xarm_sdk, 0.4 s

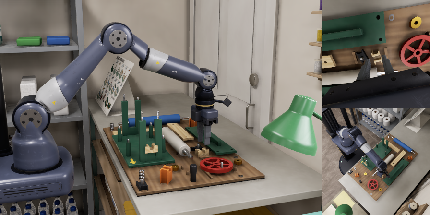R 640 -37 951, -1 0 -100, 15 -99 0, 33. Base. Camera 111 -1284 1415, 28 93 -25, 96 -29 -1
arm.set_servo_cartesian([640.1, -37.2, 951.2, -179.8, 0.3, 8.8])
arm.set_gripper_position(255)
base.move(0.0, 0.0, 0.0)

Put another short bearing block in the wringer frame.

arm.set_servo_cartesian([638.5, -36.4, 938.2, -179.8, 0.2, 8.8])
base.move(0.0, -0.1, 0.0)
